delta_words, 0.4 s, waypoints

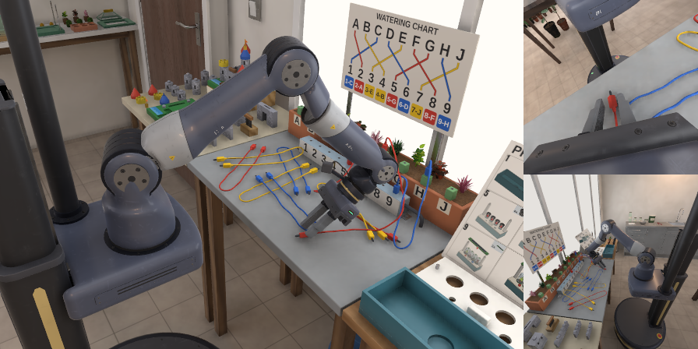R 123 683 857, -70 69 -18, -24 0 97, 26. Base. Camera 1532, 1 53 85, 100 -1 0

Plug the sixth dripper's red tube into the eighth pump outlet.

R left 2 down 15 near 1 tipaway 0 B500500500
